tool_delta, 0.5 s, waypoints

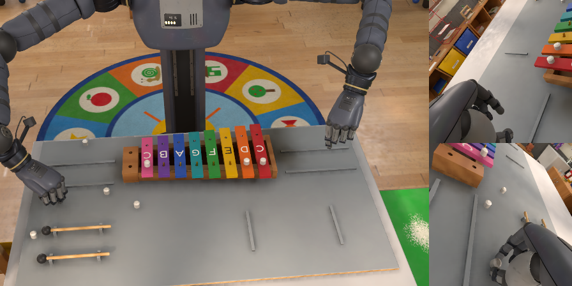R -405 1081 873, 0 100 1, 94 0 -33, 2, tips 15 34 124, 16 60 125, 7 43 71, -10 41 63, -21 39 57. L 315 964 980, 0 100 0, 49 0 87, 14, tips 15 -27 124, 15 -68 126, 6 -43 74, -10 -40 66, -22 -39 59. Camera 1104, 1 71 71, 100 -1 0

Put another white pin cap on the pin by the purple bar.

R546565455500500500498t500504499i500497499m500500496r500501496l500501496 L500500500t500500500i500500500m500500500r500500500l500500499
